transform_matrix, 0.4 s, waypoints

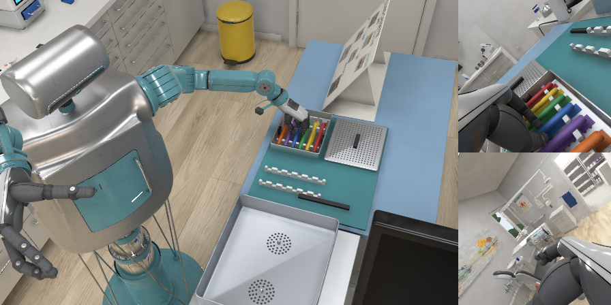R 509 -152 706, 83 55 -10, 54 -84 -11, 96, tips 15 -12 123, 21 106 124, 4 106 125. L 152 657 35, 5 3 -100, -86 -51 -6, 2, tips 15 -35 124, 16 -59 126, 6 -44 74. Base. Camera 947 -158 1233, -55 36 -75, 63 77 -9
right matrix: 0.145 0.538 0.830 0.509 -0.032 -0.836 0.548 -0.152 0.989 -0.106 -0.104 0.706; gripper: 0.096; thumb: 0.015 -0.012 0.123; index: 0.021 0.106 0.124; middle: 0.004 0.106 0.125
left matrix: 0.514 -0.856 0.048 0.152 -0.858 -0.514 0.028 0.657 0.000 -0.055 -0.998 0.035; gripper: 0.002; thumb: 0.015 -0.035 0.124; index: 0.016 -0.059 0.126; middle: 0.006 -0.044 0.074
base: 0.000 0.000 0.000

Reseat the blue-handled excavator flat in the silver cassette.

right matrix: 0.146 0.538 0.830 0.509 -0.032 -0.836 0.547 -0.152 0.989 -0.106 -0.104 0.706
left matrix: 0.514 -0.856 0.047 0.152 -0.858 -0.514 0.028 0.657 0.000 -0.055 -0.999 0.038; gripper: 0.004; thumb: 0.015 -0.034 0.125; index: 0.016 -0.059 0.125; middle: 0.006 -0.044 0.075
